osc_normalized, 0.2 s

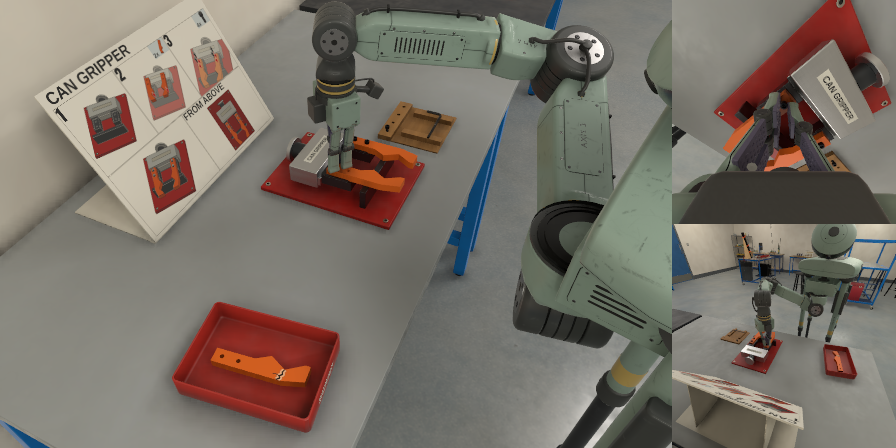R 682 -113 82, 0 0 -100, 89 -46 0, 9. Base. Camera 185 507 712, 44 -55 -71, -79 -62 -2

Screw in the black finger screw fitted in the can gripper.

[-0.014, 0.014, 0.006, -0.003, -0.008, -0.712, 0.90, 0.000, 0.000, 0.000]
